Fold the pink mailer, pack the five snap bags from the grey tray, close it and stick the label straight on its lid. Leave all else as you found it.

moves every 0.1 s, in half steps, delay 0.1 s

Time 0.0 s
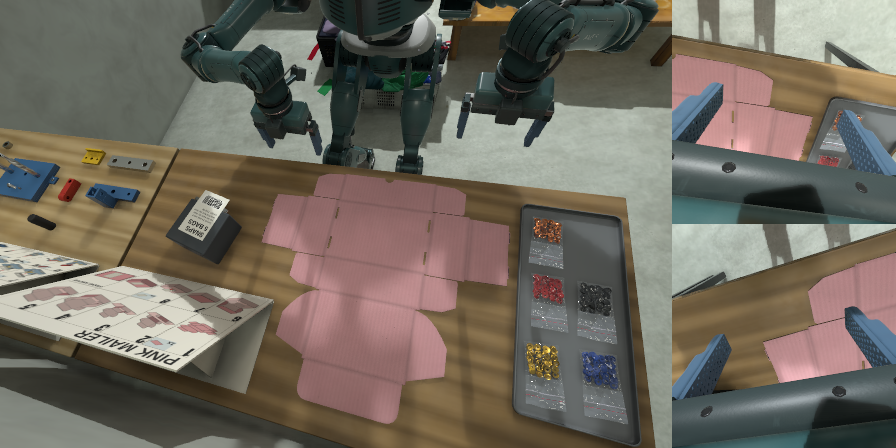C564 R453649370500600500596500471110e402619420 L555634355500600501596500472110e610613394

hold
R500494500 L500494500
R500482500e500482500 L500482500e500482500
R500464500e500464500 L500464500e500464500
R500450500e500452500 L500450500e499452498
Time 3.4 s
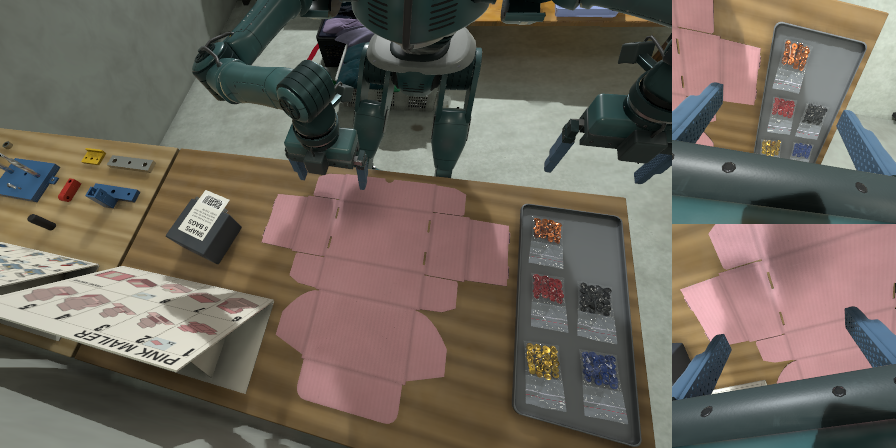C564 R478633335500600500596500473110e427603384 L580618322500600501596500473110e634596362

R450538462500498500460e477472516 L442558449500498500460e460488468
R432548452500498500460e480486514 L426574435500498500460e447496457
R435546453499498498460e491506508 L428572434497498499460e437508456
R436546452499498498460 L429570435497500499460e434518456
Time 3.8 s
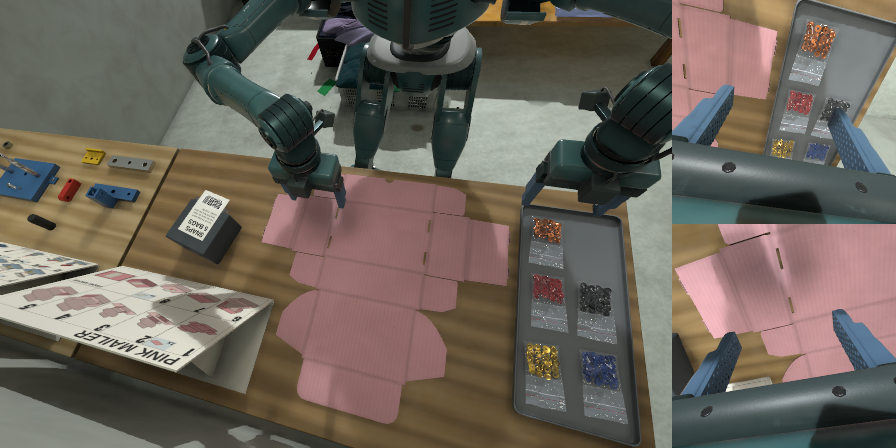C564 R468640327500600500597500474084e423599386 L569629312500600501597500474087e628595356

R436546452500498500460 L429570435498500501460
R436546452500498500460 L429572435498498501460
R437548453500498500460 L429574435497498499460
R439550457498500501460 L431572439497498499460
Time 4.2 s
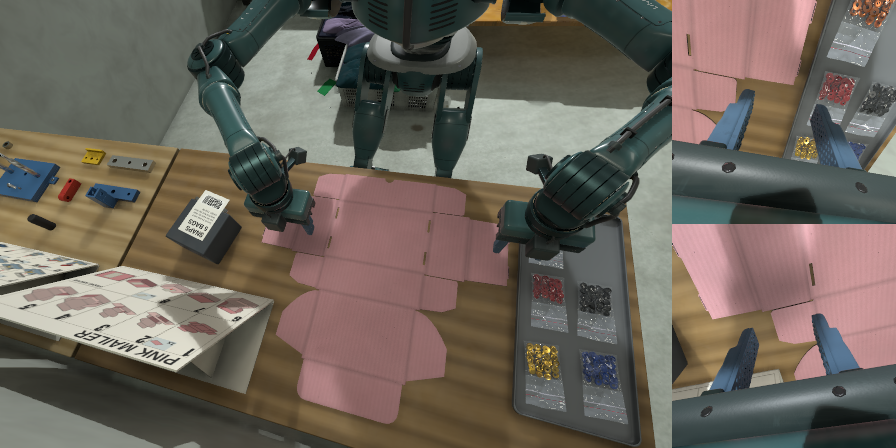C564 R455650317500600501597500475048e424602386 L554644298500600501597500475051e613599347

R446554460498500501460 L438574444497500499460
R457560467498498501465 L452576454498500501463
R469566475 L463580466
R481574483 L478584478
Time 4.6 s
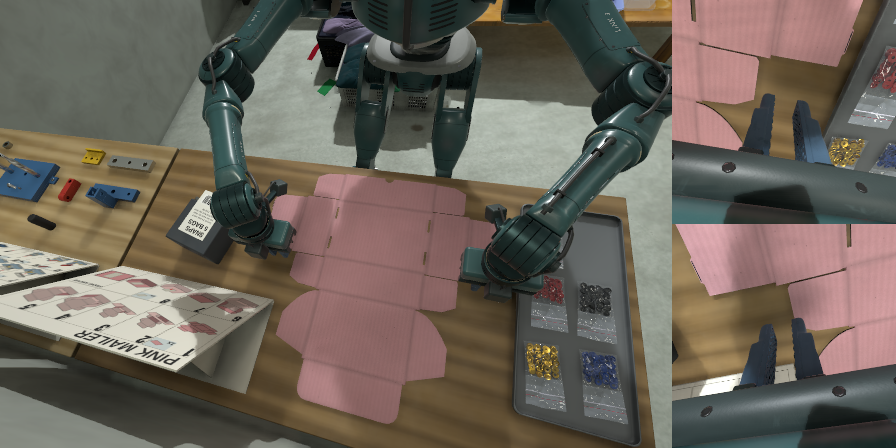C564 R444662309500600500597500476012e428606384 L542660287500600501597500476015e595605342

R489576490 L488582488497500499500
R495566496 L495566496
R499546498 L499546498
R500522500 L500524500
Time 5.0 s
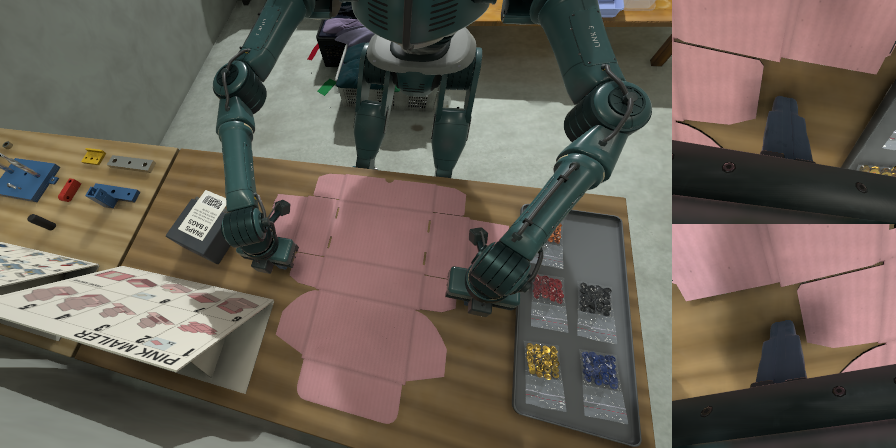C564 R442676308500600500597500477000e432612382 L539675285500600501597500476000e588613342

hold
hold
R502508503 L484510507
R504504507 L466504513
R508502505 L458504516
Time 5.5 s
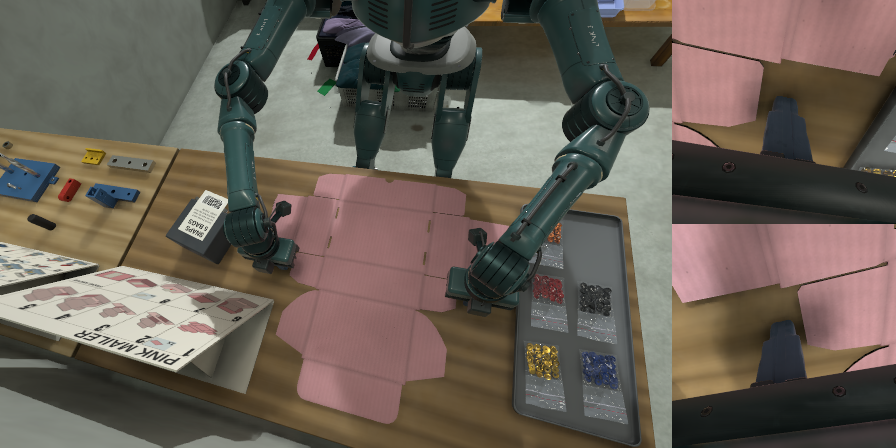C564 R442677308499600499597501477000e433613382 L539675285501600500597499476000e588614342

R511502503 L468502512
R510498501 L484498505
R509492499 L494494501
R509486499501500497500 L492486502
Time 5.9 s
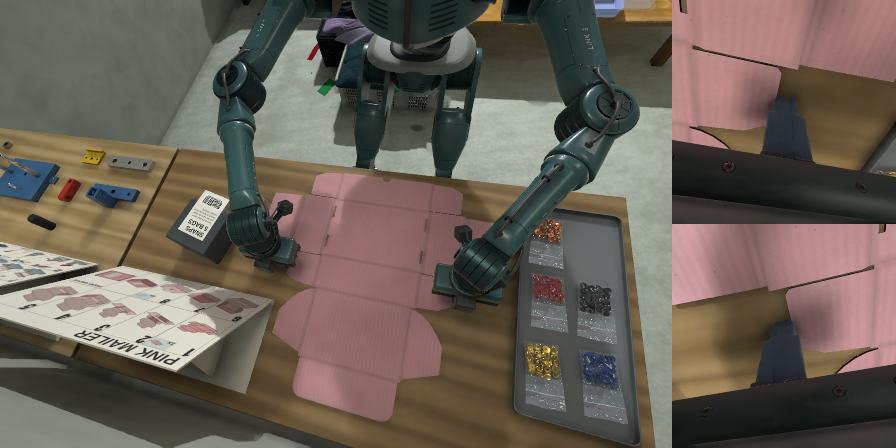C564 R442677308499600500597501476000e432613383 L534675287501600500597499476000e585614342

R511480498 L492480502
R512472497 L488472503
R519466496 L483466503500500504500
R528460493499498494500 L472460507501500506500
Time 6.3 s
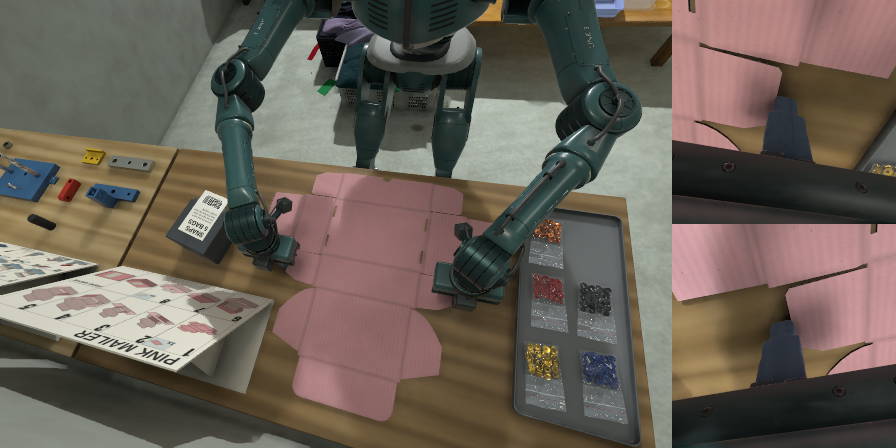C564 R443673308499600500597501476000e432611383 L534672287501600500597499476000e585612342

R541460490498498489500 L461462512502500511500
R556470485496498486500 L444472515503502512500
R569488482496498486500 L433488517504502514500e470496497
R577508480496498486500 L423508520505502513500e463504501
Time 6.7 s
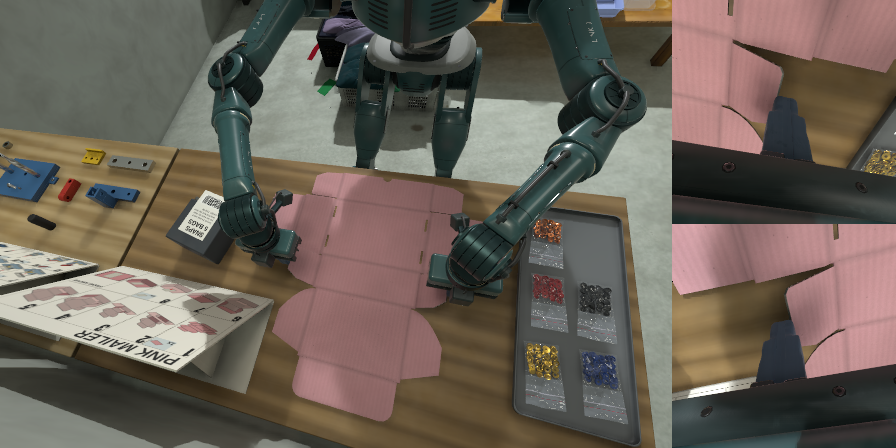C564 R448664307503600499597497476000e432608381 L529663288497600500597502477000e584609341

R563516481498500489500 L435518516504500511500e469506502
R557514487497500490500 L442516516503500512500
R553524487497500490500 L450526514502500511500
R543538486498500489500 L456544512503500510500
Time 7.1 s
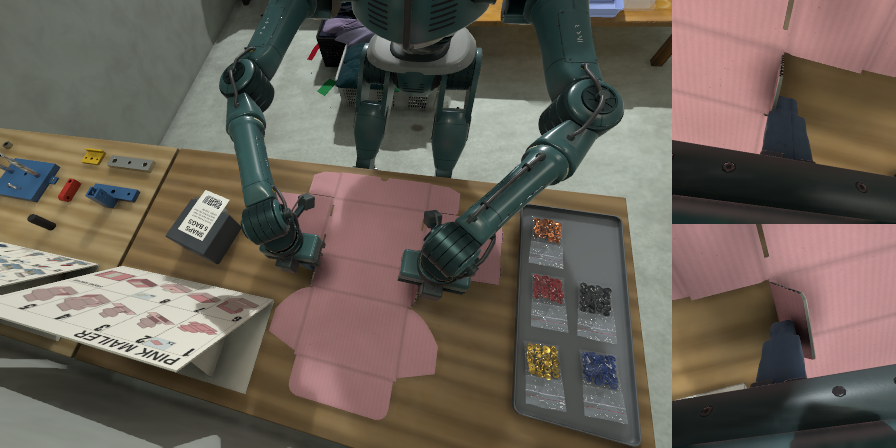C564 R462667304511599497597489477000e438610379 L515665292489599503597511477000e577610341

R531548489498500489500 L465564512502502508500
R516536495 L480538502
R506506499 L496510500499500503500
R501456502 L502456499
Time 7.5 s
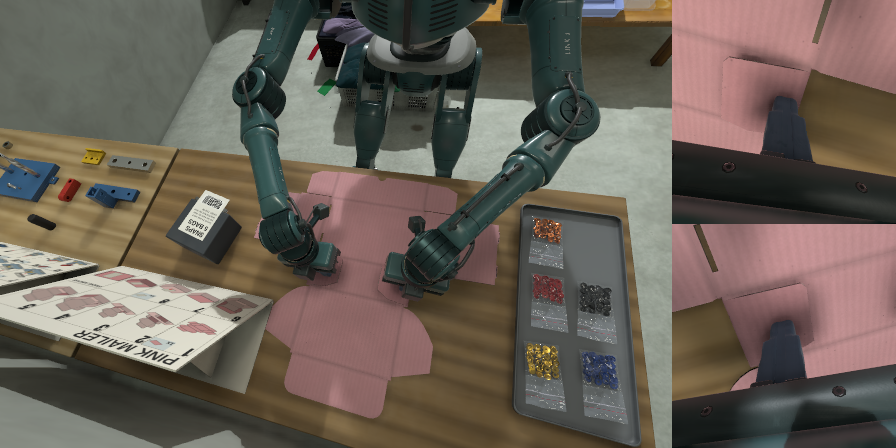C564 R468674302517598496596483477000e443614378 L508673294484599504596517476000e572615342

R497410507 L505410501
R478400522499500503500 L527398510499500498500
R460426542501500506500 L554424517499500494500
R434460565503500510500 L587462525499500491500e590480498
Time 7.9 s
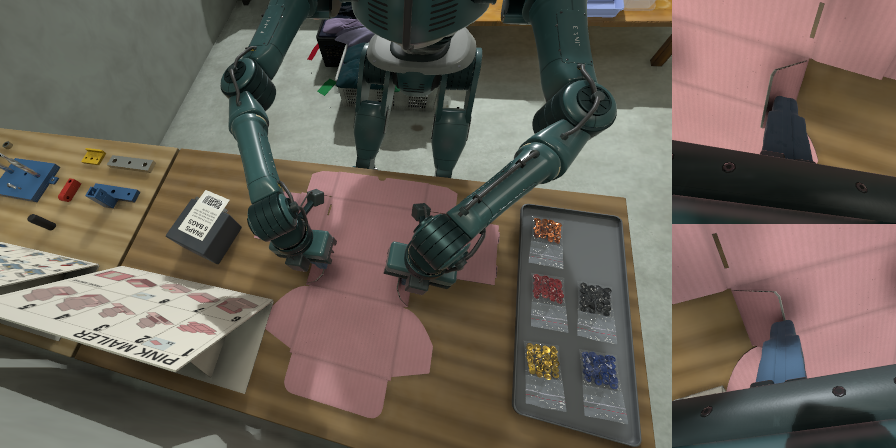C564 R467660304516599496596483477000e437608379 L510659295483599504596517476000e577609341

R417484584504500511500 L609486535500500488500
R408498596504500511500 L624500540500500488500
R408504596504500511500 L627504541500500488500
R408510592504500511500 L625510537500500488500
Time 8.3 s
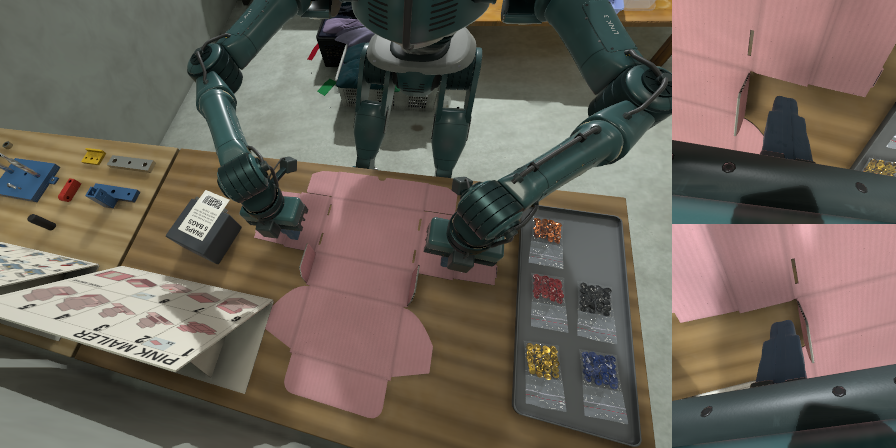C564 R452655319509600497597491477000e419606391 L531653301491600502597509476000e598607342

R415518583504500511500 L614516532498500489500
R423534567505500509500 L598534523499500491500
R434550549503500505500 L580550513500500493500
R446568530 L562568503
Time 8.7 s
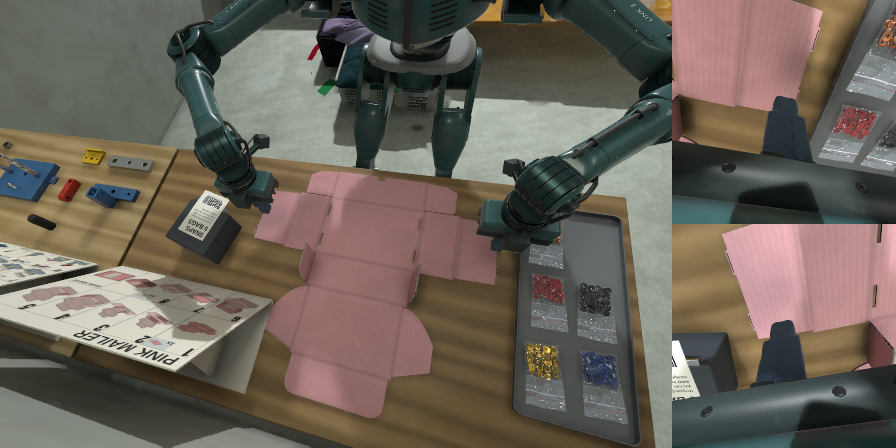C564 R434658336501600499597499476000e405607407 L555657308498600500597502476000e618608350

R455572518 L547572497501500497500e526518520
R474550506 L526550496e512506509
Le504500502
L500500500
